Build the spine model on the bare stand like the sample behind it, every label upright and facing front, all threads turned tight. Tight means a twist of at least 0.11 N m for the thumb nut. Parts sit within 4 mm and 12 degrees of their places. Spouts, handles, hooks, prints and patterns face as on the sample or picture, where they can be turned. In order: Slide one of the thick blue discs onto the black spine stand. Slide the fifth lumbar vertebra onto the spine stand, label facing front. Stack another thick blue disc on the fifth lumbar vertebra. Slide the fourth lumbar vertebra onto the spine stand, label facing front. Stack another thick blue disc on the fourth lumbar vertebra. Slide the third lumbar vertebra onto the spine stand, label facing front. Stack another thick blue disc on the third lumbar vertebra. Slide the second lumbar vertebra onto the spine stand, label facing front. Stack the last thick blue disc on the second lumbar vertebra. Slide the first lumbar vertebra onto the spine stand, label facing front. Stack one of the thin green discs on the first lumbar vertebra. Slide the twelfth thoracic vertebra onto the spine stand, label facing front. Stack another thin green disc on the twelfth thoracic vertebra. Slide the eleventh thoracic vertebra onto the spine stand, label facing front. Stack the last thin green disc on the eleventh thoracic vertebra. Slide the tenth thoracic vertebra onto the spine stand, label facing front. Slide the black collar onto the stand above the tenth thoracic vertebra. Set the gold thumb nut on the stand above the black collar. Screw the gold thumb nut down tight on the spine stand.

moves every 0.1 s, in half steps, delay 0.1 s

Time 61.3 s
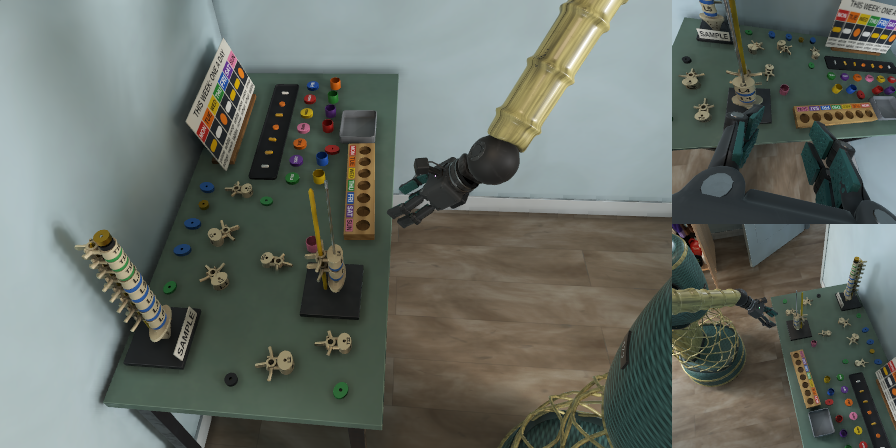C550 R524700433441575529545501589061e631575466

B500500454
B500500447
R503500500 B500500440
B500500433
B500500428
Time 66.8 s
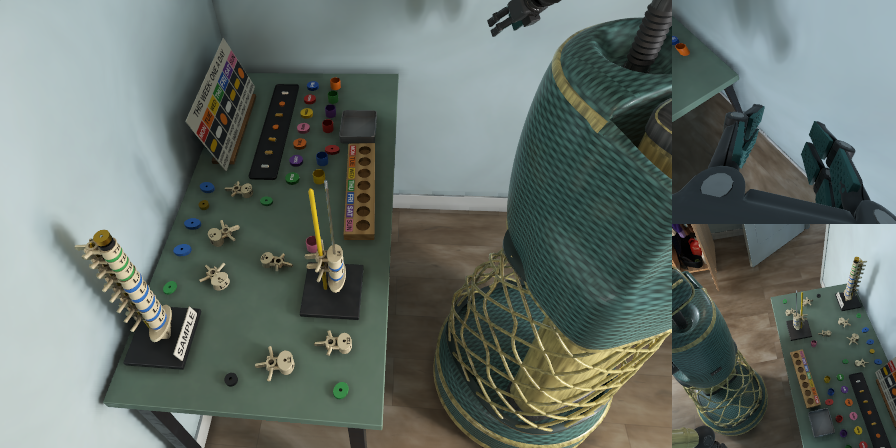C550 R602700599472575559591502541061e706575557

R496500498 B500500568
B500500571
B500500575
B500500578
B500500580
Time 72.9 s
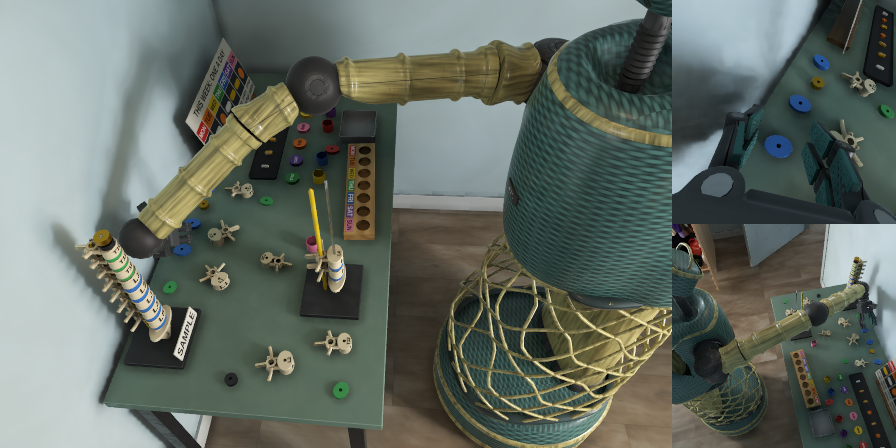C550 R377747456494577564600500509061e478654471

hold
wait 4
R501504502
R503514503500502500500
R504526505
R502534506
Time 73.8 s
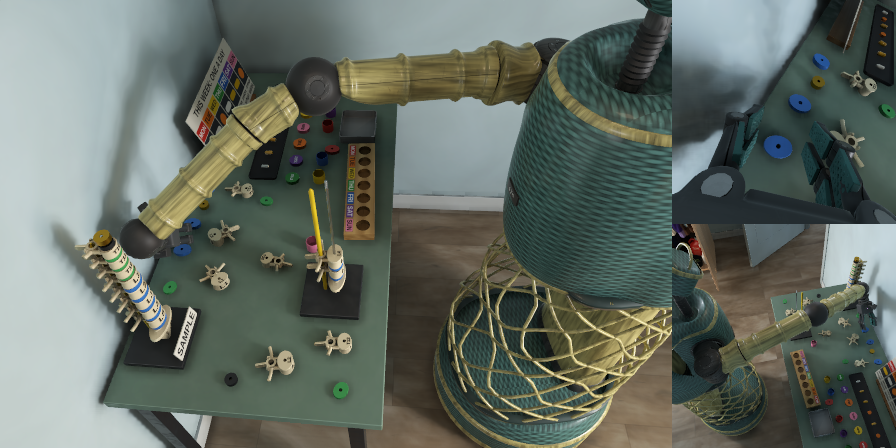C550 R378749457495577564600500509061e477656471

R501534507
R501528504
R500516503
R500506500
hold
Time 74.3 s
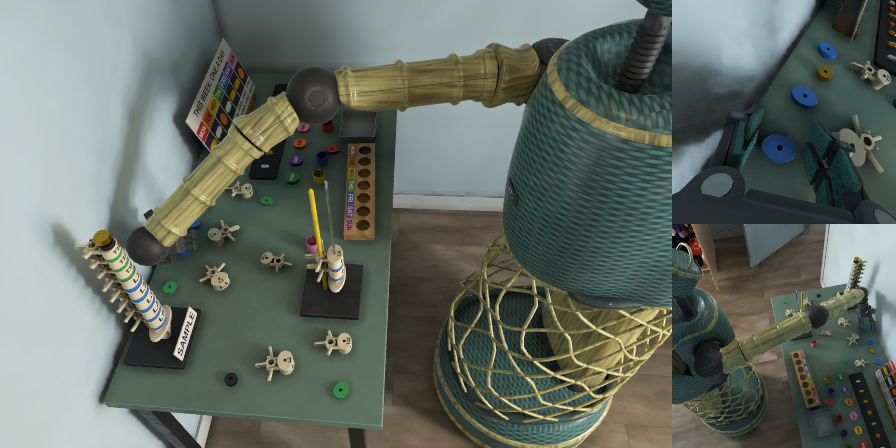C550 R378757458495576564600500509061e477660470

hold
hold
R500498500498500501475
hold
hold
hold
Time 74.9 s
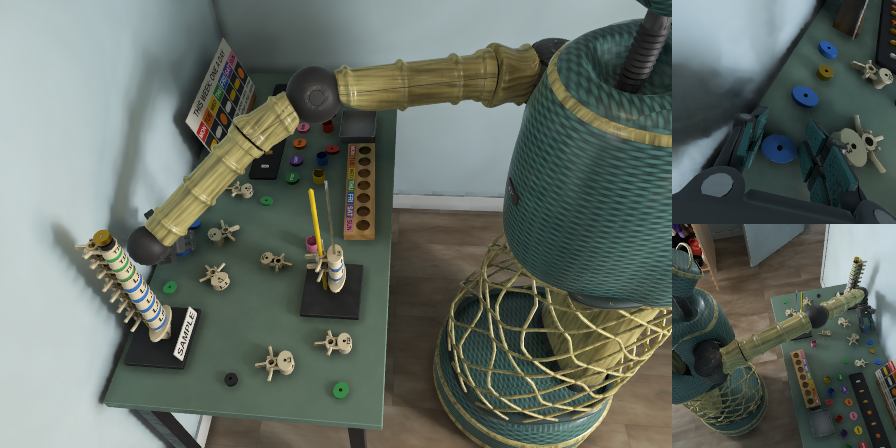C550 R378757458494577564600500509046e477659471

hold
hold
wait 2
R500496500e498502507
R500488500
R501474502
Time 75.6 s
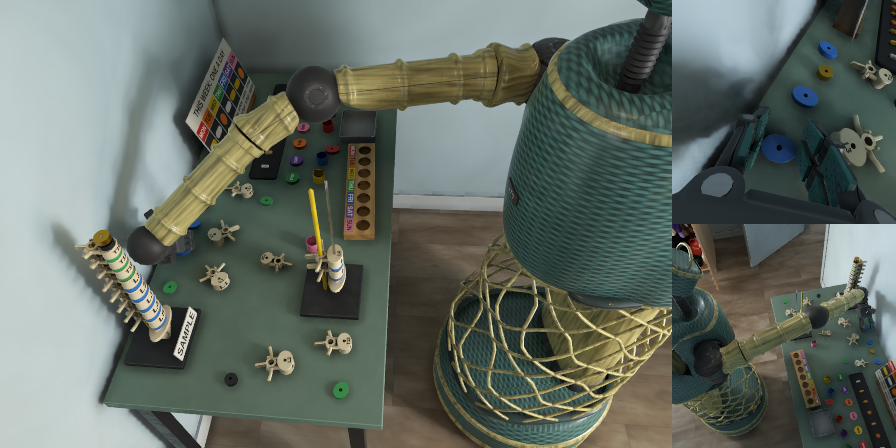C550 R378755458494577564600500509046e477659472

R503456500
R507434496502498499500
R520420493502490499500e510418521
R536414487500482500500e517392535
R553416481500478500500e526382536
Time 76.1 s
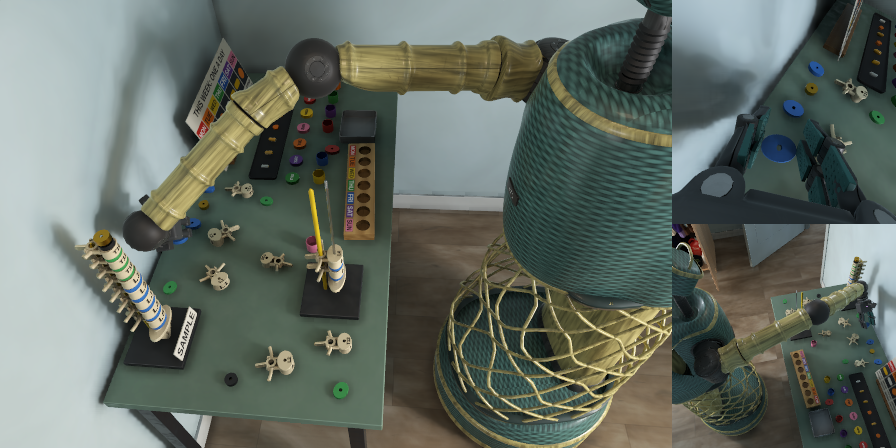C550 R382738457489576564599501517046e479639477

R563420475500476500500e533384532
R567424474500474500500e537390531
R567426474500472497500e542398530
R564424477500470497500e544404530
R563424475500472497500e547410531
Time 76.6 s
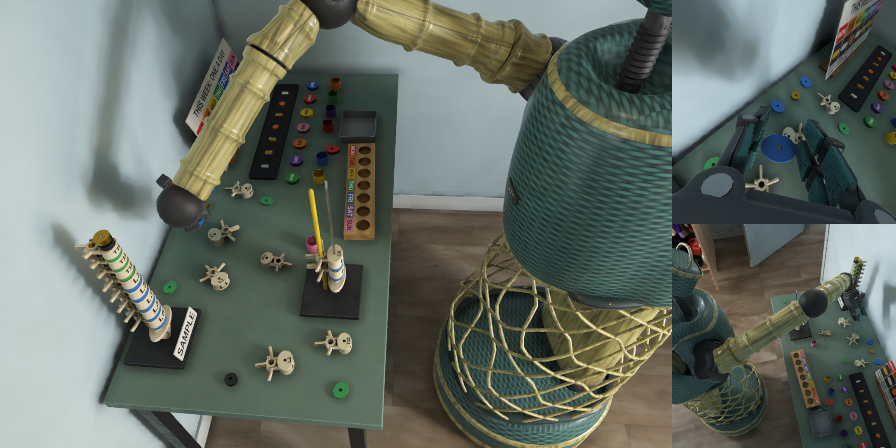C550 R400717450472576559591501542046e490609486

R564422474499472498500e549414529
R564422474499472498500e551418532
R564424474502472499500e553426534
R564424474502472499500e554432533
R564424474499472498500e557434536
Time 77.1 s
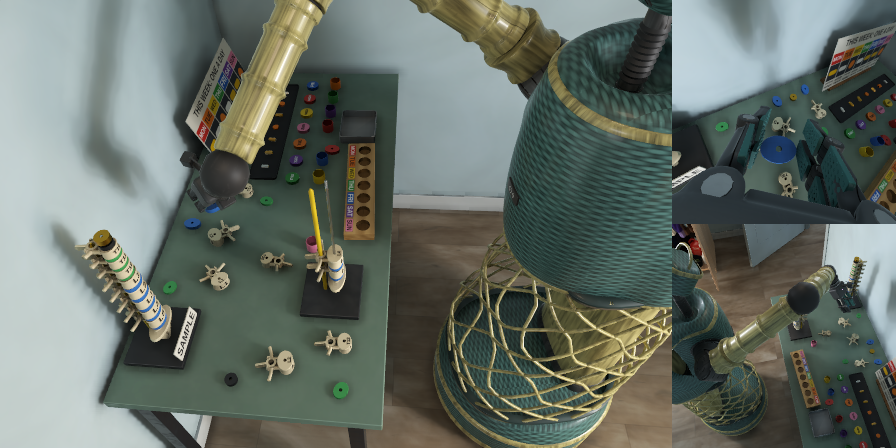C550 R420693442456576548574501568045e505587494

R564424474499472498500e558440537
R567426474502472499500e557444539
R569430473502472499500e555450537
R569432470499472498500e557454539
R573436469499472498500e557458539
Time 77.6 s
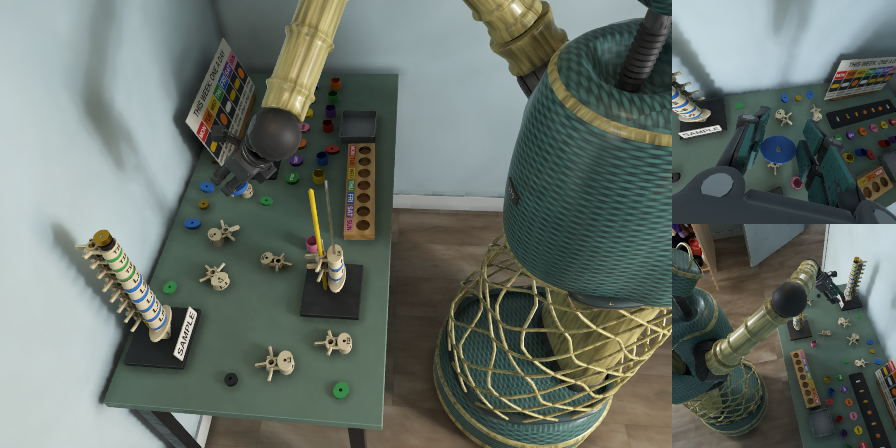C550 R437675435445576535555500584045e521571505

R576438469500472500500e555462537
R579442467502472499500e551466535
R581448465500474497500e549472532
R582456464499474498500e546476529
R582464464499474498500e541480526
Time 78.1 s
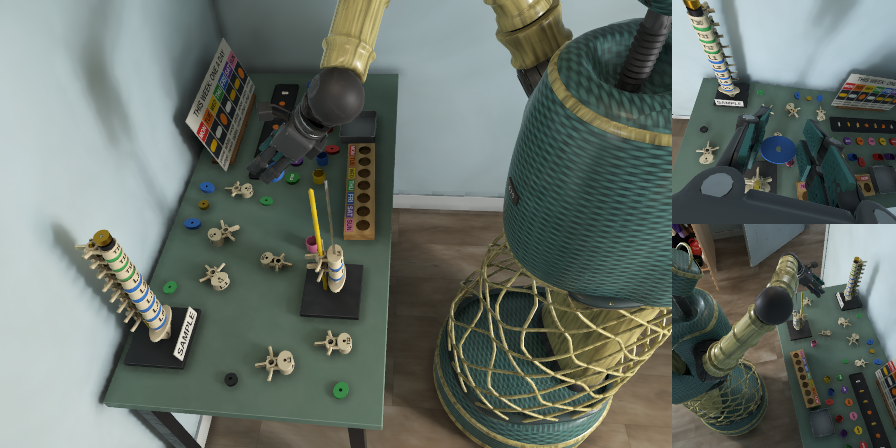C550 R459660427438576520531500595045e535562514

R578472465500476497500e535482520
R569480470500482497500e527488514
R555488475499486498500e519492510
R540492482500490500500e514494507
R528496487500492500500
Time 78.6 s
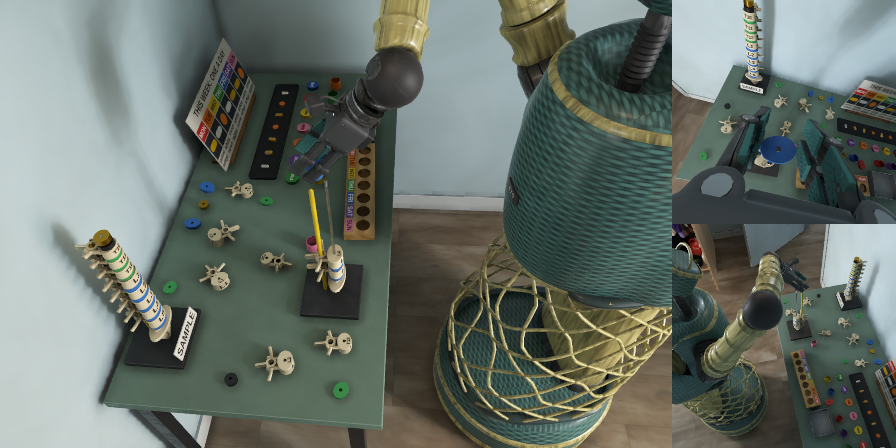C550 R477655419436576510515500599045e543558517

R515498493
R506498495
hold
hold
hold
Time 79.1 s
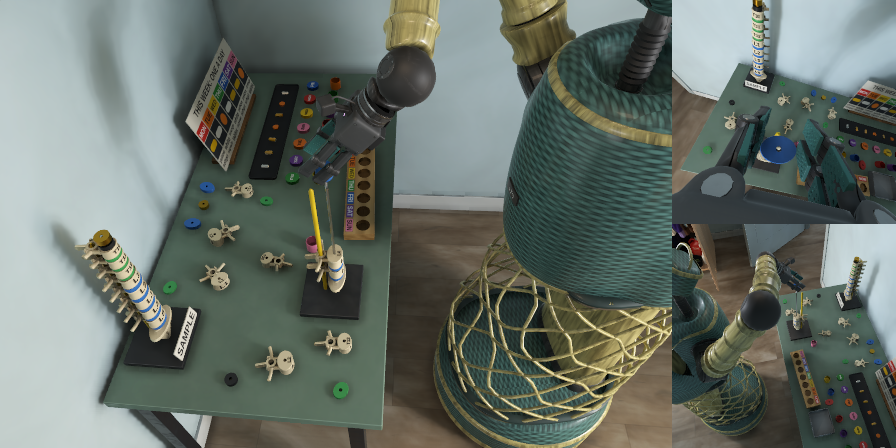C550 R479655418436576508513500599045e544558517

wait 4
R500502500500502500500
R501504502499506498500
R501506502499510498500
R501508502499514498500
R500514500500514497500
R500518500502510499500
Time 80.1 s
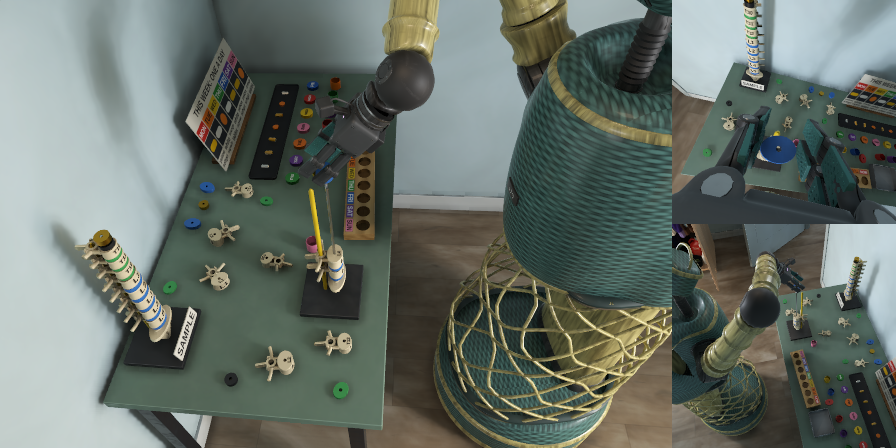C550 R479657419438577513521501598045e543557513

R500520500
R501518502e489506496
R501512502e488506502
R500508500499500498500e494502500
Re499500498
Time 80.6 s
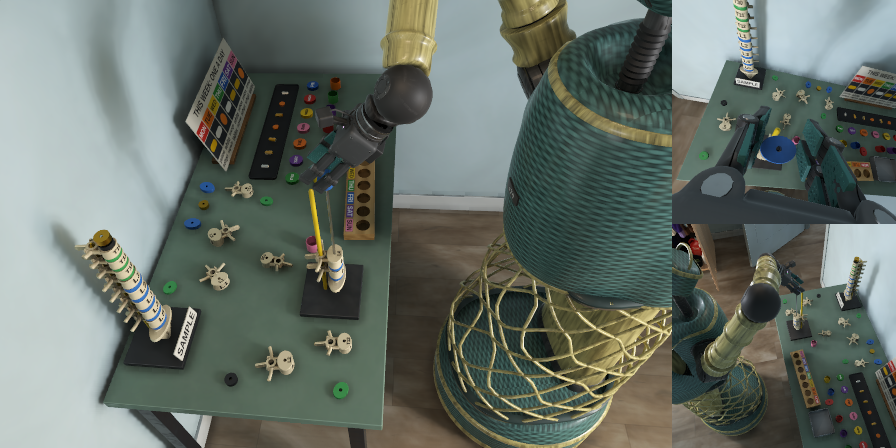C550 R479661419438577515524500597045e542558511

hold
hold
R500508500
R500520500
R500540500e481508484
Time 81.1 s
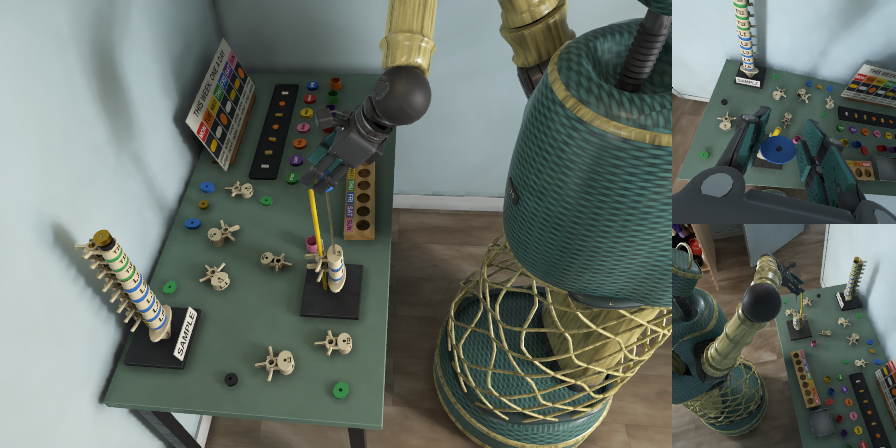C550 R479663419439578515525501597045e541558510

R502558499e472512477
R500576500500500500500e466516466
R500590500e458522460
R502598499e453528454
R502602499e447534450
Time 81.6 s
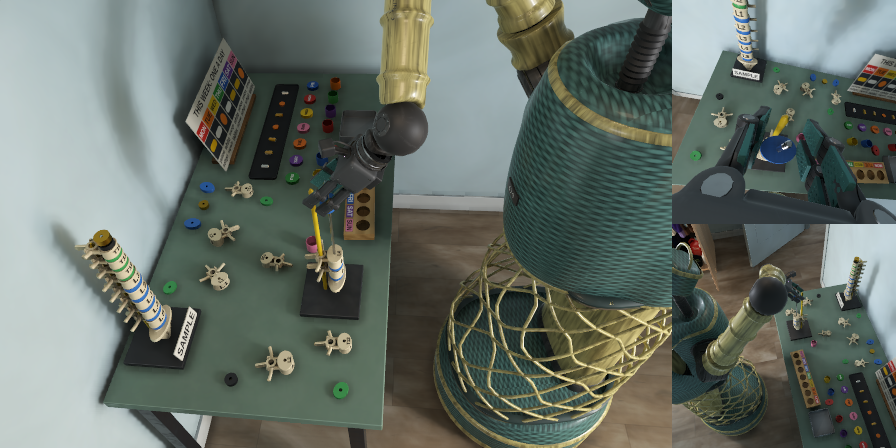C550 R479683419439578515525501597045e531563500

R503602500e444538450
R503598500e444540450
R503586500e451540455
R501572502e459538464
R501554502
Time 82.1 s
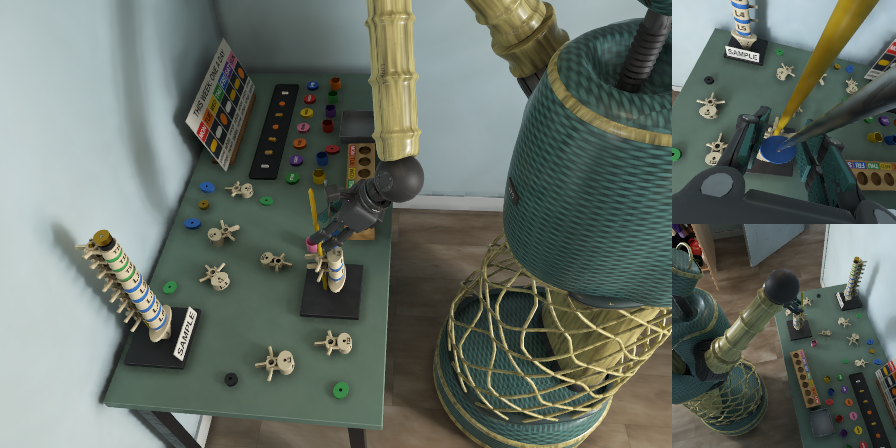C550 R479709419438577515525501597045e517574487

R502538499
R502520499
R501510502
hold
hold
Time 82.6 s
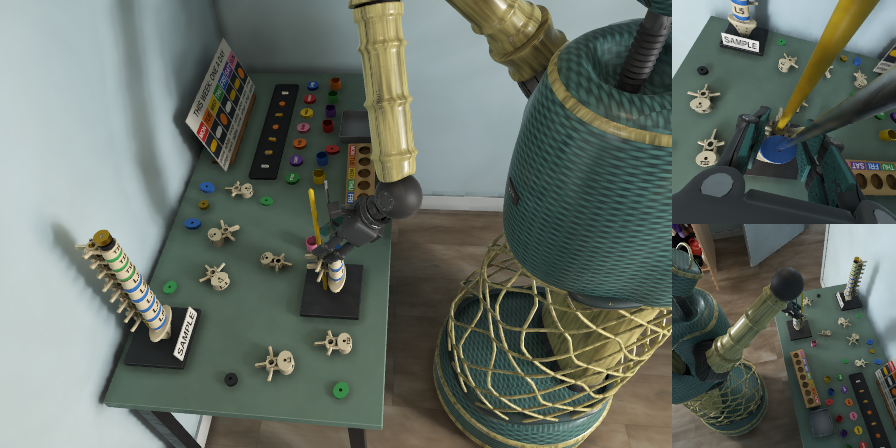C550 R479717419438577515525501597045e513577484

R500500500500500500515
hold
hold
hold
hold
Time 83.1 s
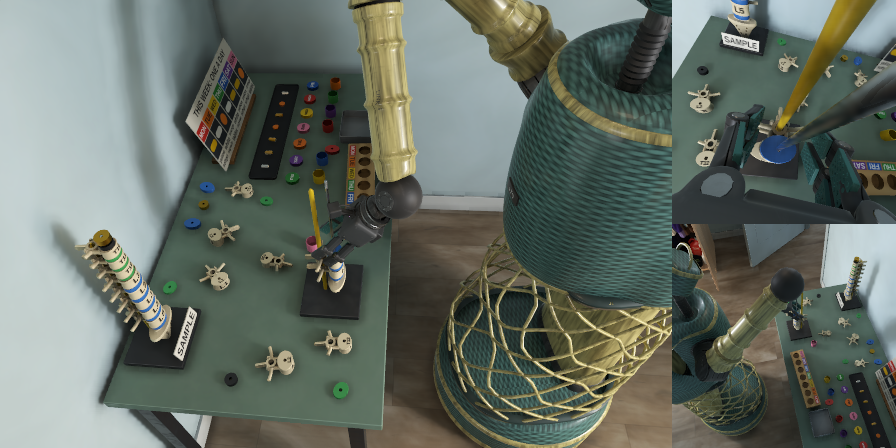C550 R479717419439577515525501597060e513577484

hold
R503500500
R509498498
R517496496
R535492491
R552486487e514486483
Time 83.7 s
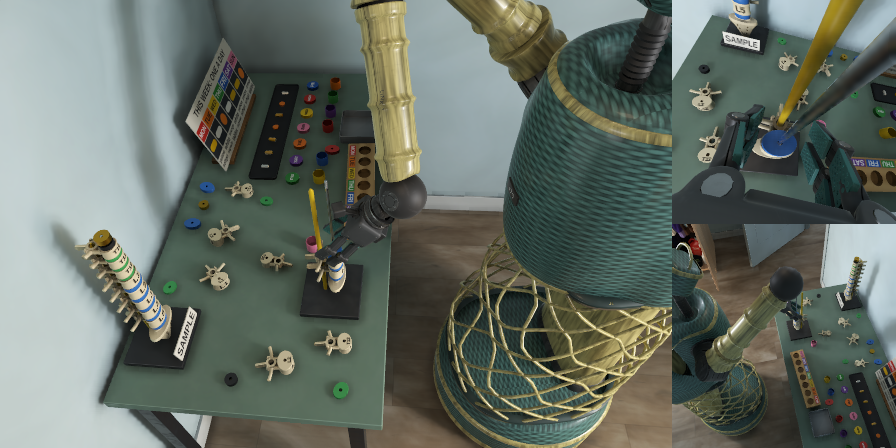C550 R483716418439577515525501597060e515576482

R566482488500506500500e520482480
R570480498502512499500e526480478
R555474524502522499500e528476499
R533468551499530498500e526474528
R510464570499534498500e523476551
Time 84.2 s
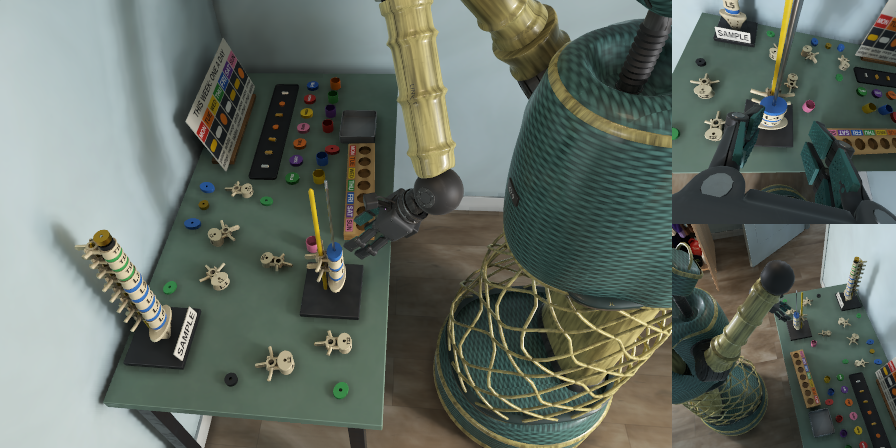C550 R499708424443578526542501591060e522570481

R491462579500536497500e522478566
R472464581500538497500e520486573
R457466582502538499500e515492574
R443470578502538499500e509500569
R430476572500536500500e502504558
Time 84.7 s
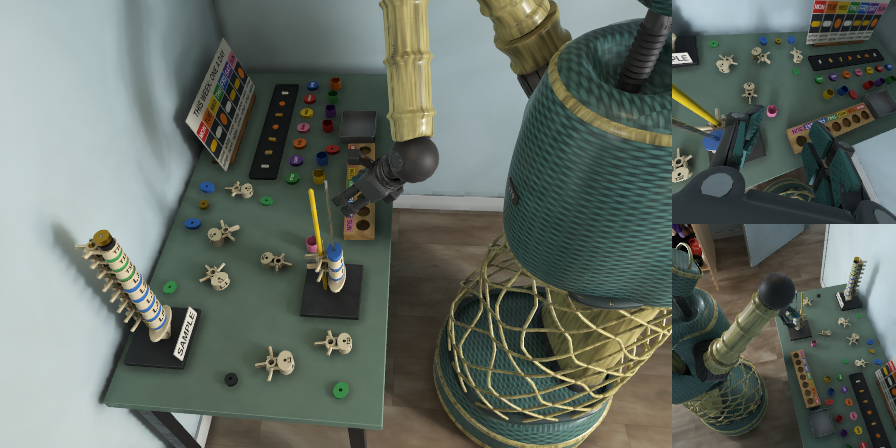C550 R490700443455579542568500573060e526567501

R421482565500536500500e494510545
R415490557500538500500e483518533
R408498552500538500500e473526518
R404504545501536502500e465530506
R403512538501536502500e458536494
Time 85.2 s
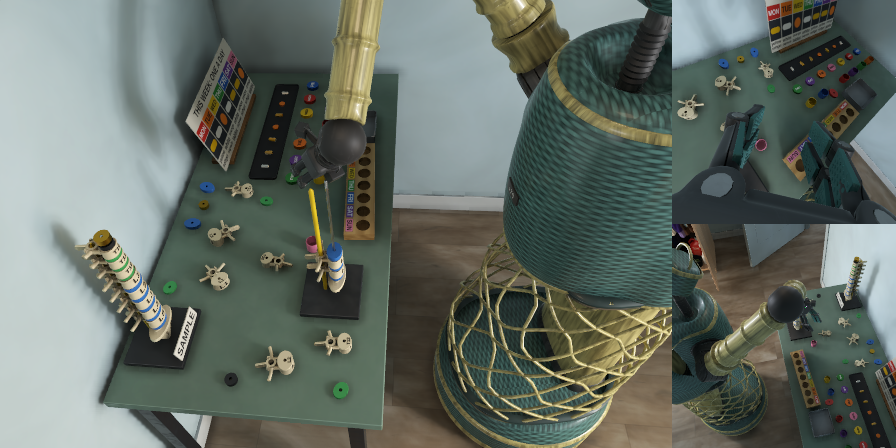C550 R467698459472579554589500546060e521572509

R404518532501536502500e451542486
R404524526501536502500e448548479
R406532520501536502500e444554474
R408536515501536502500e442562468
R410540511503536500500e442566466
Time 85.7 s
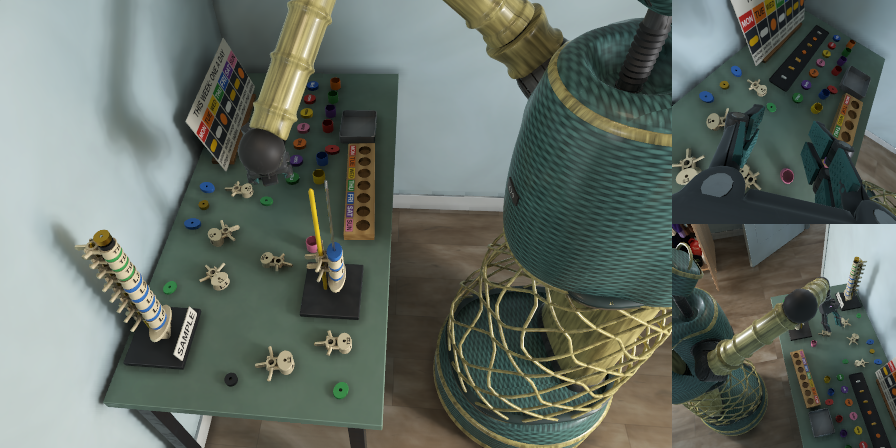C550 R441705465493579561599500512060e506587503

R414546507501534502500e440572464
R415550505501534502500e442578463
R419554503501534502500e443584461
R423558500503534503500e445592460
R429562497504534502500e448598460
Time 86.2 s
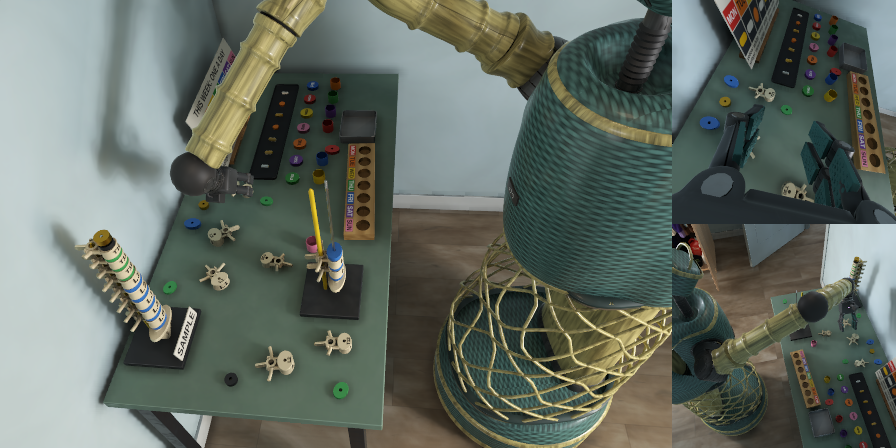C550 R418719466514578561598500478060e490609493

R432564495503534500500e452606459
R437568494501534502500e456610461
R447570493501534502500e463612463
R461564494501530502500e471600467
R472558495501524502500e479588476
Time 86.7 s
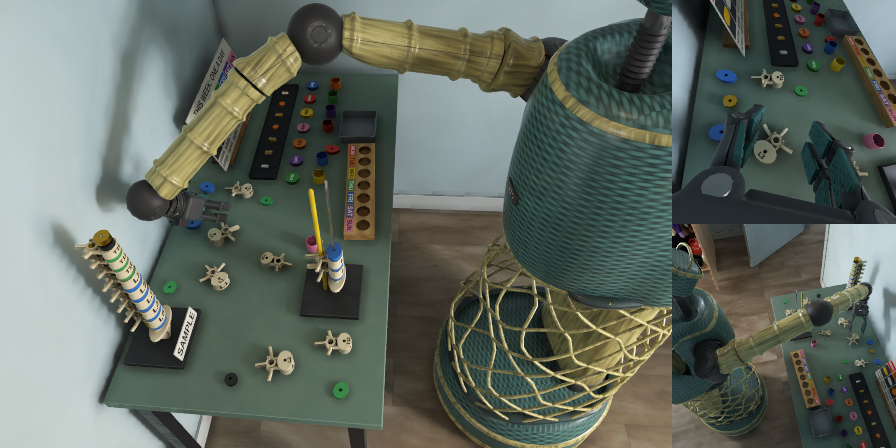C550 R403737465534577554585499447060e479639482

R482548497501518502500
R490540498501512502500
R494522500501506502500
R500510500500504500500
hold
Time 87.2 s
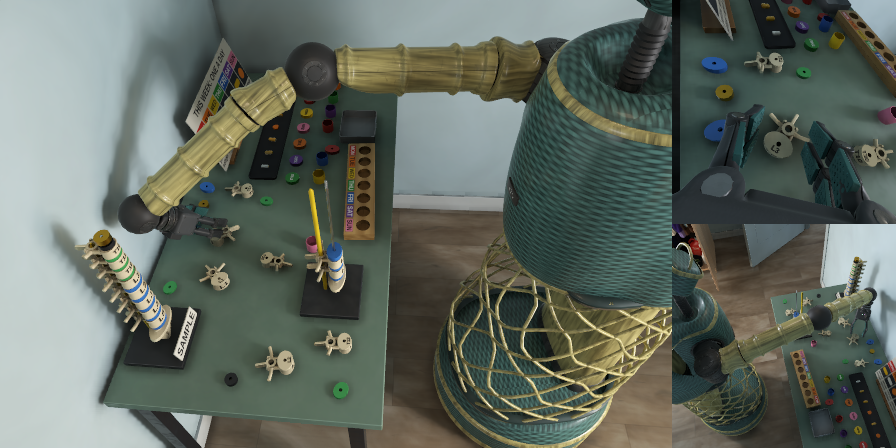C550 R400746464540577551579500438060e477651479

R500502500
hold
hold
hold
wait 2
R504506502
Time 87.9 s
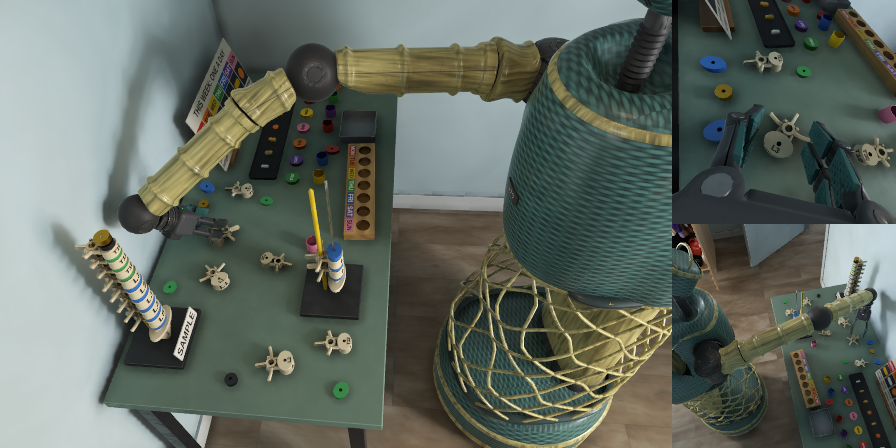C550 R400746464540577550579500438060e477651479

R505514503
R505528506
R505538506
R507538505
R505528503
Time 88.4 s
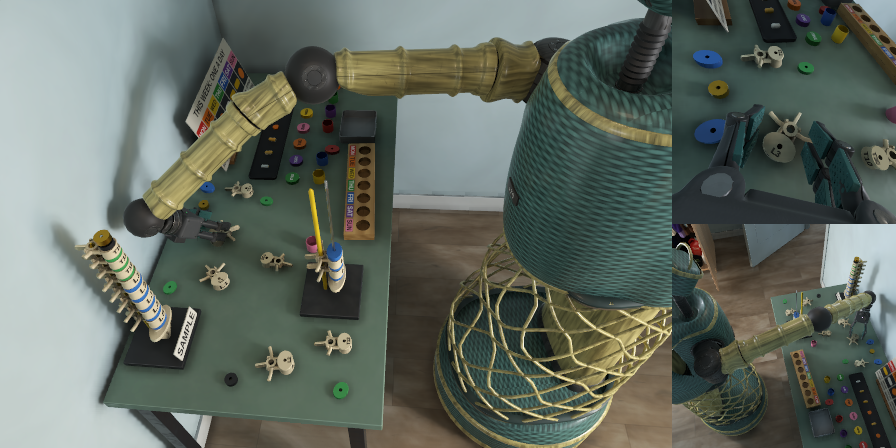C550 R401753465540577550579500438060e476655479

R501516502
R500508500
hold
hold
hold
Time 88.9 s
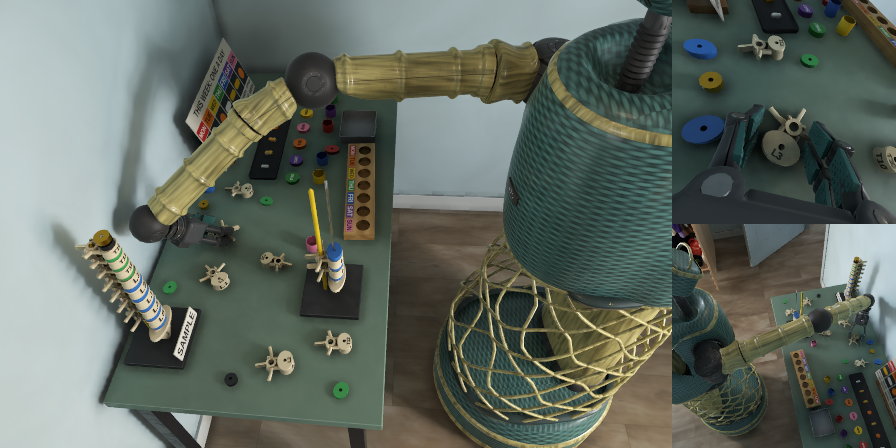C550 R401756466540577550579500438060e476656479

R500500500500500500475
hold
hold
hold
hold
hold
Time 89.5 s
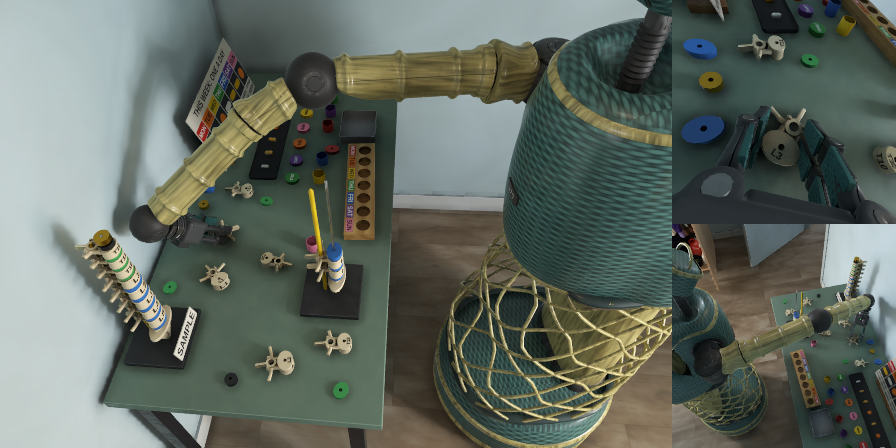C550 R401756466540577550579500438045e476656479

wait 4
R500494500
R500488500
R501474502e502482512
R503456500500498500500e502468512
R510438502500492500500e507440515
R525428508500480500500e515408527
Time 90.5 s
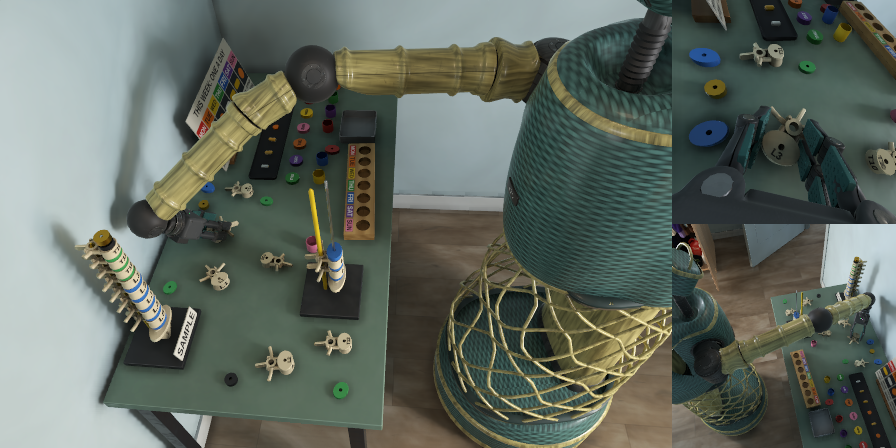C550 R402747466538577552580500441045e477648482

R540428513500470500500e523390536
R554436517502468499500e531388537
R560444515502468499500e535394535
R563448512499466498500e538400536
R567452511499466498500e541406533
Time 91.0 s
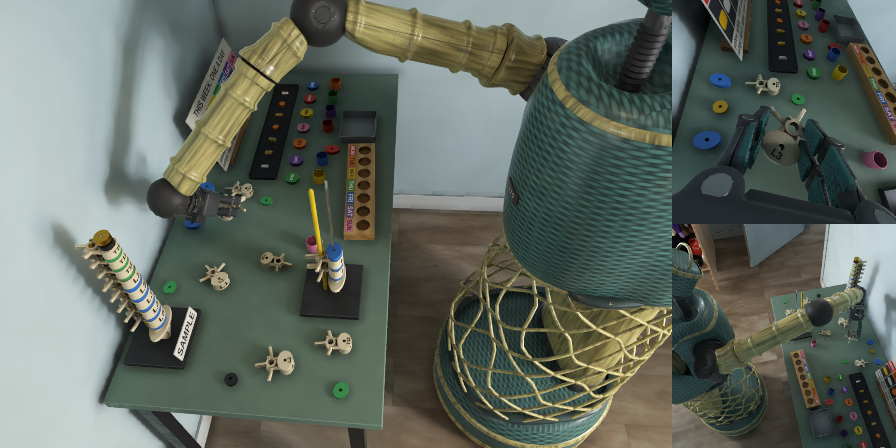C550 R415732470522576561594501465045e486618492

R570454511500466497500e543414532
R569454510500466497500e546418532
R570454508500466500500e550422534
R573452509500468500500e553426534
R573452509500468497500e553430534
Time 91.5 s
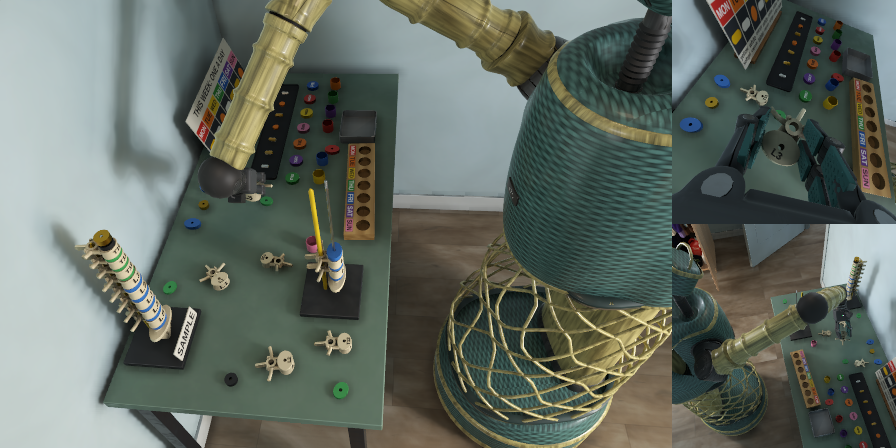C550 R436718473498576564600501502045e499595501

R570452508500466497500e557432536
R572452510500466500500e561436537
R571450513500468500500e565438545
R570446514500466497500e567442548
R567444517500468497500e572446554
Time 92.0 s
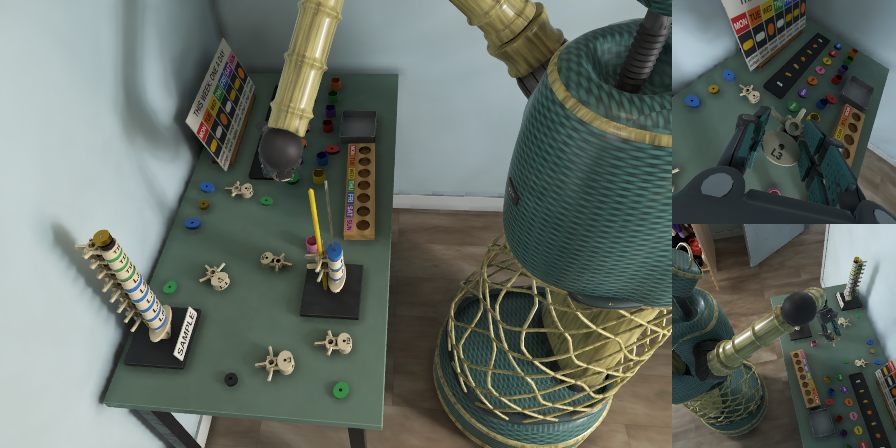C550 R454706476479576561595501531045e517577513

R562444518500468500500e576452559
R557446520500470500500e575460560
R545452522500476497500e566468556
R532460520500482497500e556478550
R524468516500486500500e545486540
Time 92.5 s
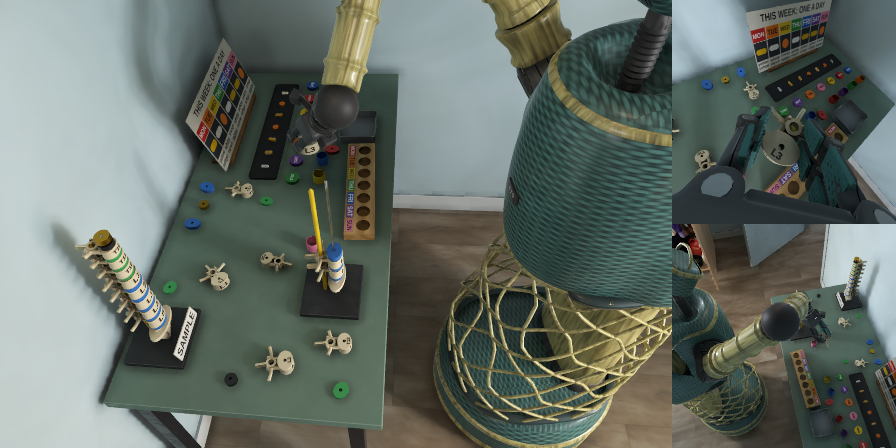C550 R469691481464577553582500557045e536566529

R516478510501490502500e532490528
R510488505502494499500
R503494503502498499500
hold
hold
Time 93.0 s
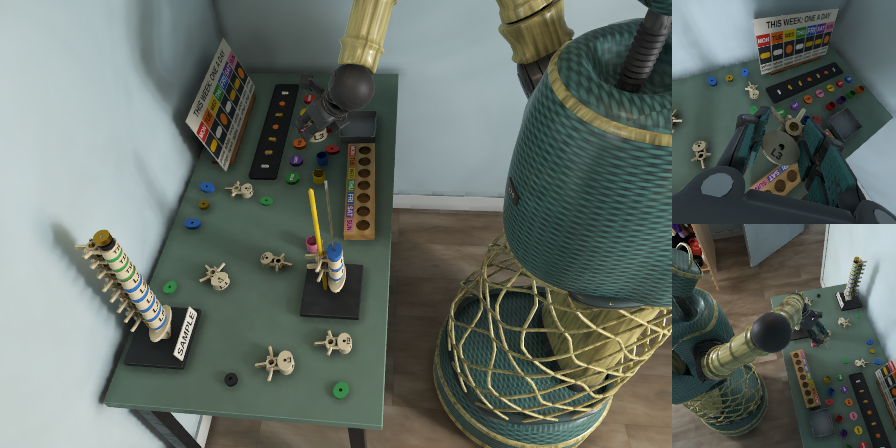C550 R473687483460577550578500562045e541565533

hold
B496500505
B484500519
R502498496 B470499537
B459498551
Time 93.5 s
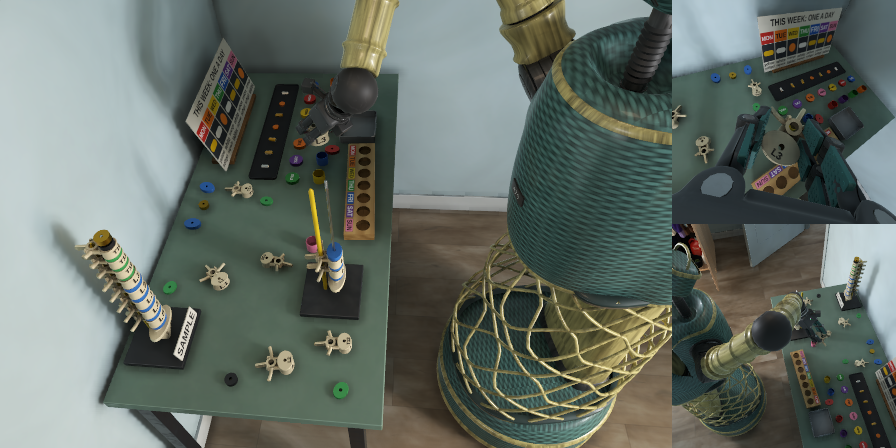C550 R476688475458577548575500567045e542565529

B455498554
R502500499 B459498549
B470499536
B484500517
R497502503
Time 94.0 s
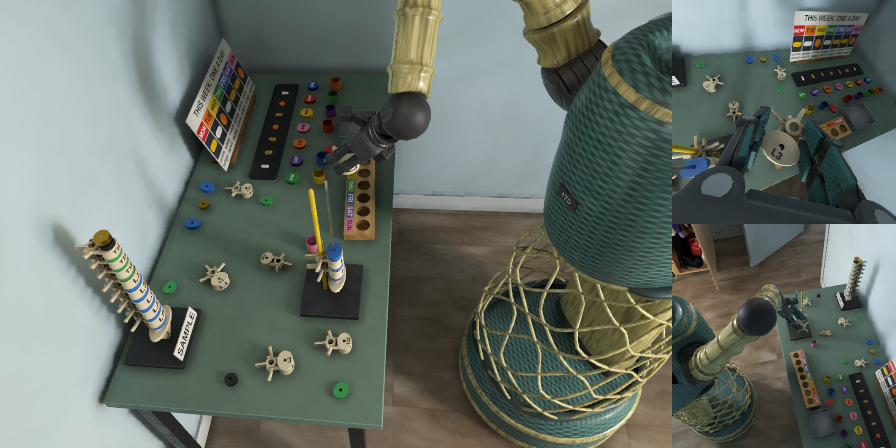C550 R491687454450576541564500577045e547565516

hold
R498500501
hold
hold
hold
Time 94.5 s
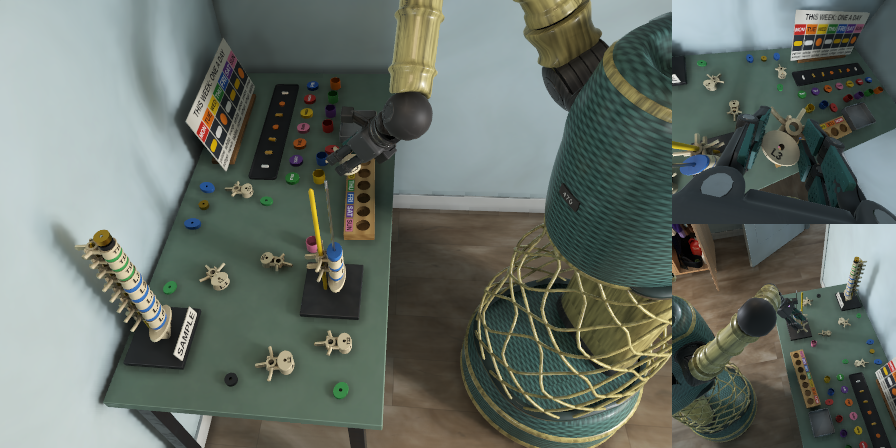C550 R491687454450577541564500577045e547565517

R496494495500496500500
R492484488500492500500
R486470480500488500500
R479458473500482500500
R473446465500474500500e516498528
